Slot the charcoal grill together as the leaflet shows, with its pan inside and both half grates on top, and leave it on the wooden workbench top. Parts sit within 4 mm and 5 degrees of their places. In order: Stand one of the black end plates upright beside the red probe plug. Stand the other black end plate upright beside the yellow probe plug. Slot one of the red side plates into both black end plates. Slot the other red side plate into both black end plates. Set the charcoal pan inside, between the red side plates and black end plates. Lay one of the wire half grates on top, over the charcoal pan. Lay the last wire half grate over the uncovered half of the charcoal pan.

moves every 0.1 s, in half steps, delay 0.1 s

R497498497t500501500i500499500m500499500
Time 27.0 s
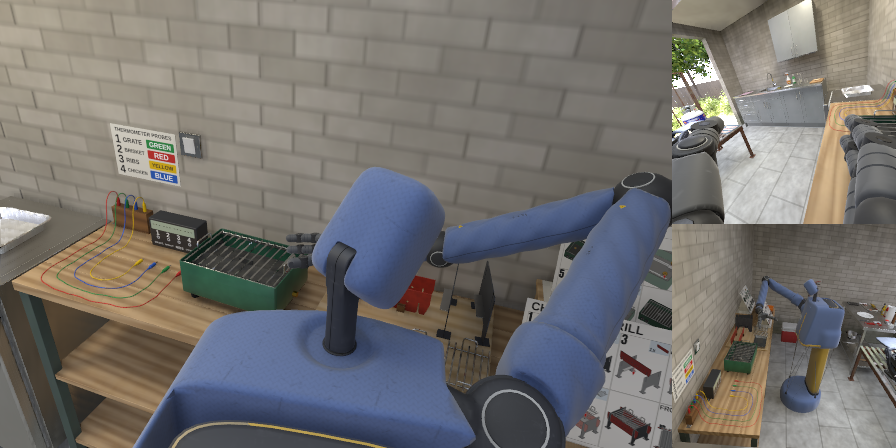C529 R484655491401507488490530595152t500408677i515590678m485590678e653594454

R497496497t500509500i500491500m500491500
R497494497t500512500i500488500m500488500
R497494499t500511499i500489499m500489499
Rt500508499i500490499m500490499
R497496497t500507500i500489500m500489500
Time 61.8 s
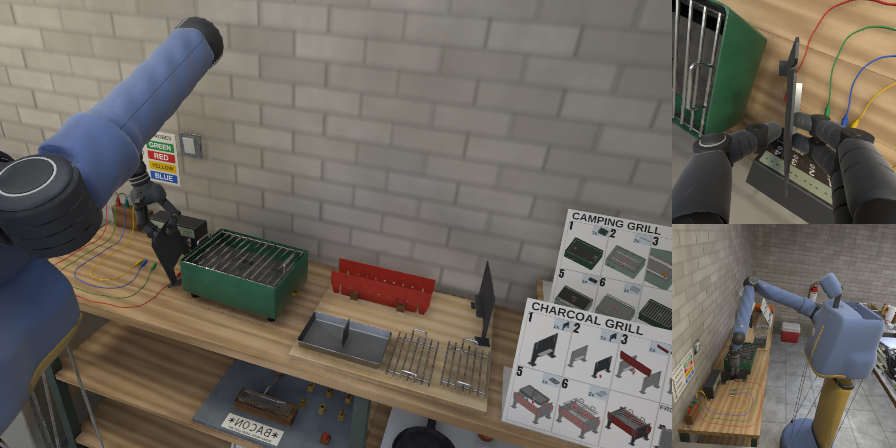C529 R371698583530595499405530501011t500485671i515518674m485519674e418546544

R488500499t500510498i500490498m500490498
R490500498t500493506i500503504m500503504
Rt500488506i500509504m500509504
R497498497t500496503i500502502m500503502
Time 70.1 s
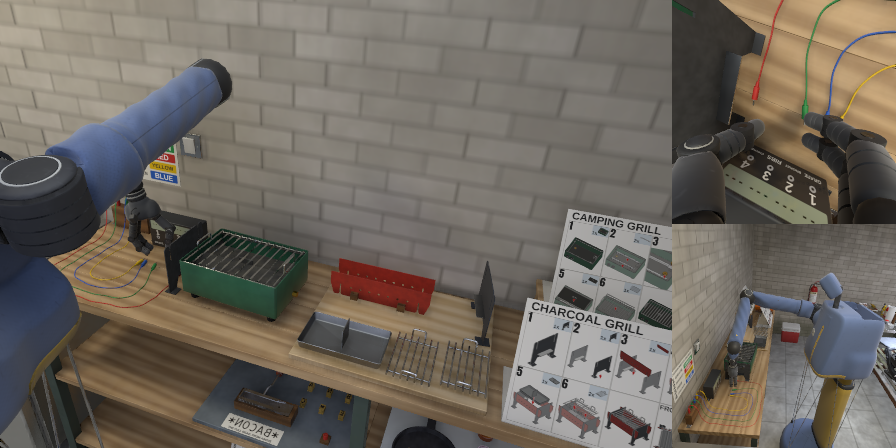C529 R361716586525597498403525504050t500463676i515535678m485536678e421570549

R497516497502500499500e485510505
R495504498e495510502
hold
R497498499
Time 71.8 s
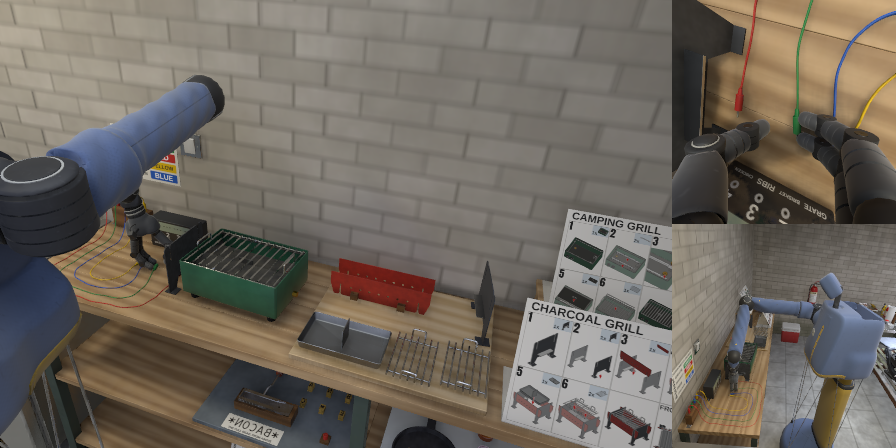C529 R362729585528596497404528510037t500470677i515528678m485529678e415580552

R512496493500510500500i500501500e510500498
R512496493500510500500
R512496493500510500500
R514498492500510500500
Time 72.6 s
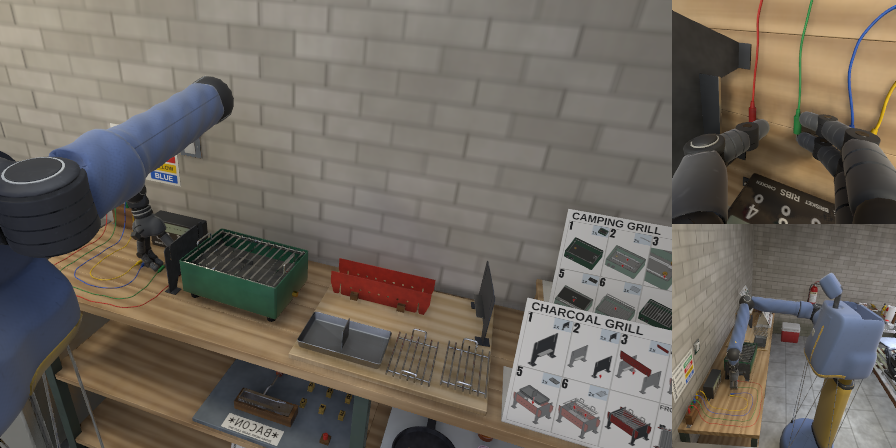C529 R367728582527596493407528524038t500469677i515529678m485530678e421580551

R487454499501500506500
R486434498501500508500
R489418496502500510500t500504500i500495500m500495500e540448482
R491402495503500512500t500505500i500494500e540436478
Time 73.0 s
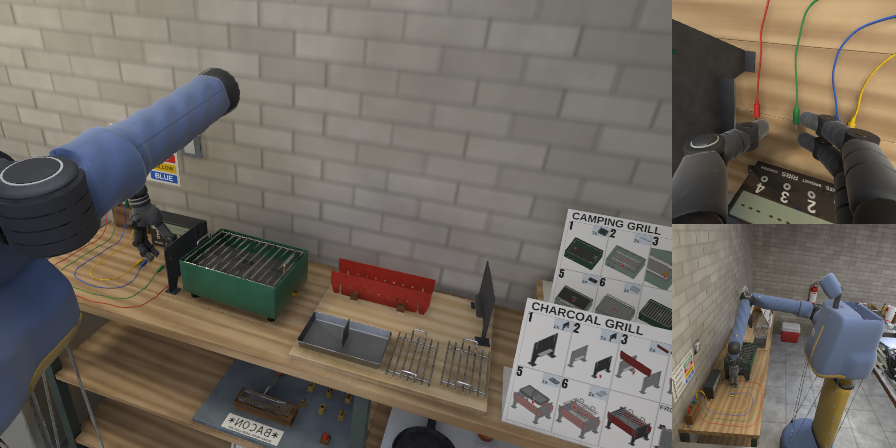C529 R364716582522597494406522525038t500469677i515529678m485530678e426575549

R492394492502500510500t500505500i500494500m500494500
R491388491500500511500t500505500i500495500m500495500
R493390490500500511500t500502499i500497499m500498499e547442468
R491396491502500510500t500508498i500493498m500494498e539446470
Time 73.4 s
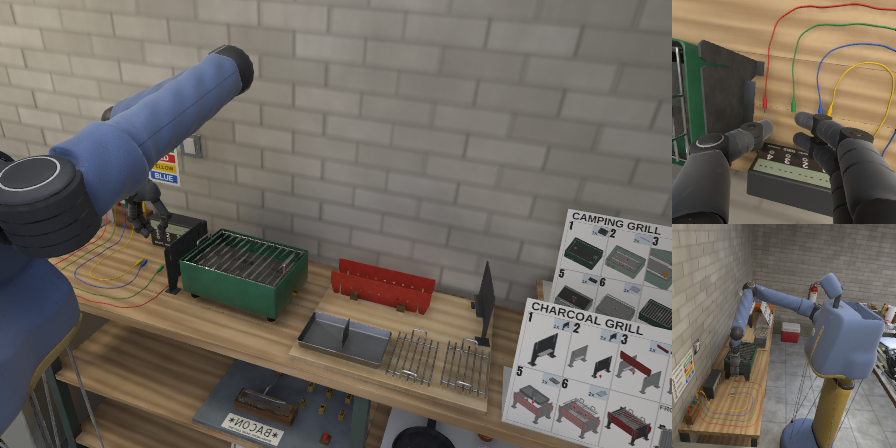C529 R363693581513599497404514525025t500476676i515523678m485523678e436560543

R492408492501502508500t500502499i500498499m500498499e532454473
R493432494501502506500t500505499i500495499m500495499e522466480
R494456496t500497501i500502501m500502501e504464485
R497478497498500501500t500501500i500499500m500500501e497476493
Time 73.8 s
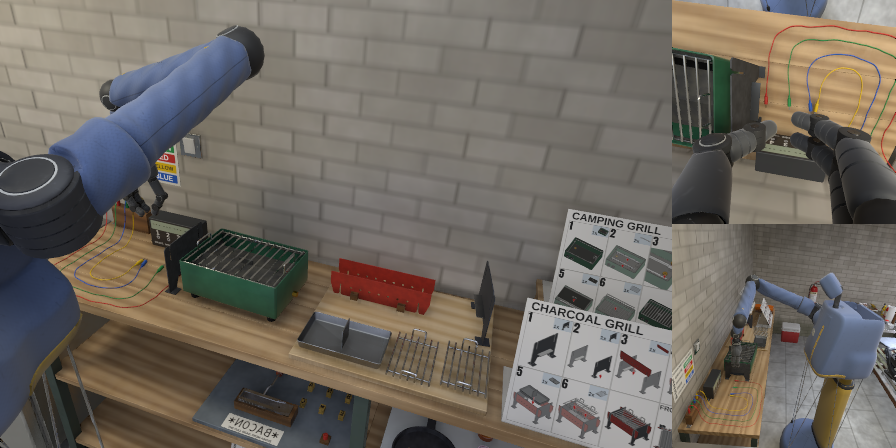C529 R362676579508600499404508526016t500480675i515518677m485519677e443548536

Rt500498501i500503501m500502501e499492498
hold
hold
B500500499
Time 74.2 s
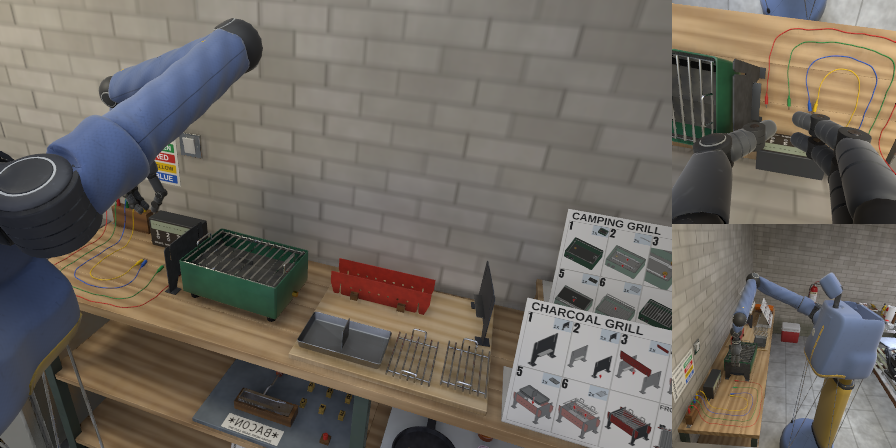C529 R362674580507600498404508526019t500478676i515520678m485520678e443545535

B500500490
B500500475
B500500459
B500500446
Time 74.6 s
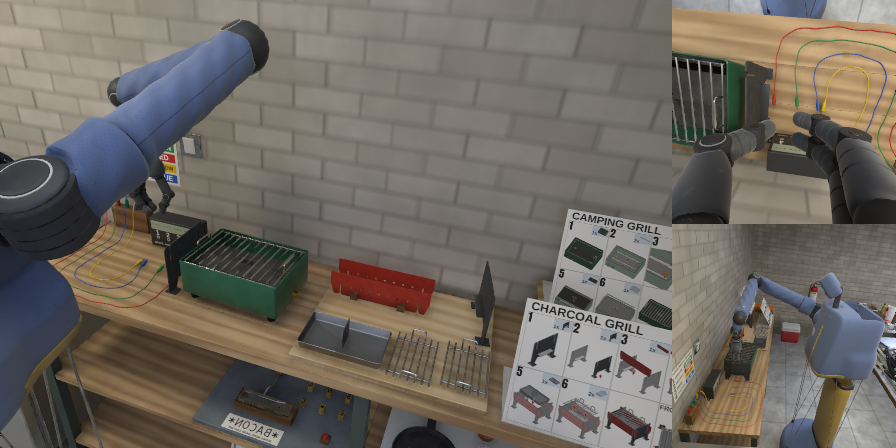C529 R371675578508600497405508531020t500478676i515521678m485521678e448545531

B500500439
B500500438
B500500443
B500500453
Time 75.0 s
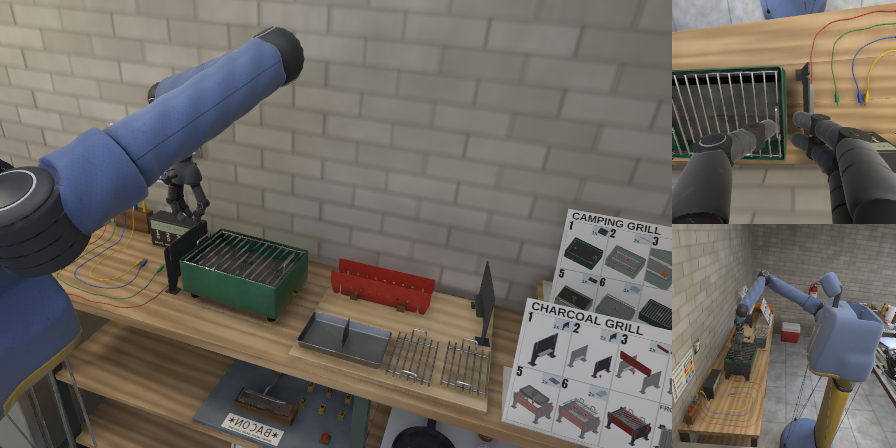C529 R402674567507600496412508548020t500478676i515521678m485521678e468545508

B500500468
B500500486
hold
hold
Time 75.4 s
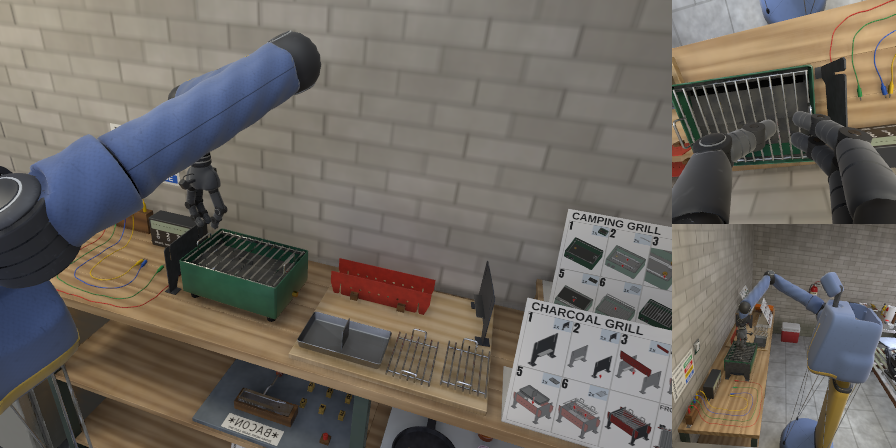C529 R413674561506600496416507554020t500478676i515521678m485521678e477545494

hold
hold
R515496495500504500500
R535496495500508500500
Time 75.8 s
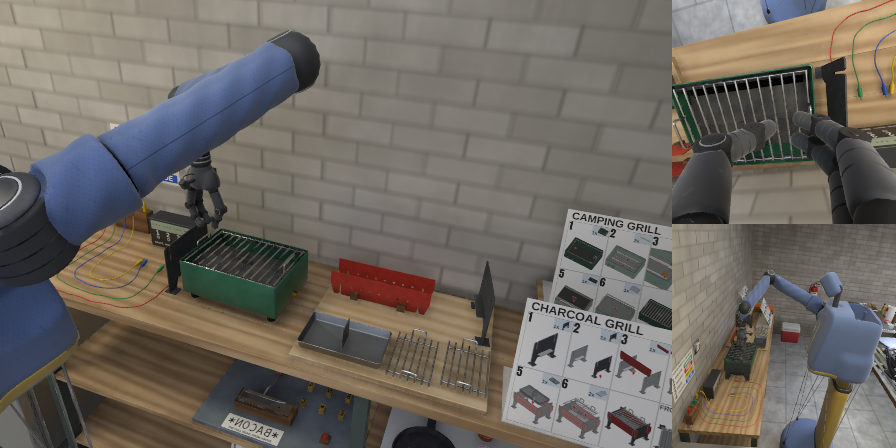C529 R414674561506600495417508555020t500478676i515521678m485521678e477545494

R558496494499516503500
R579494491499522503500e549512457
R600492489499530503500e556510444
R610492486499534503500e558512439
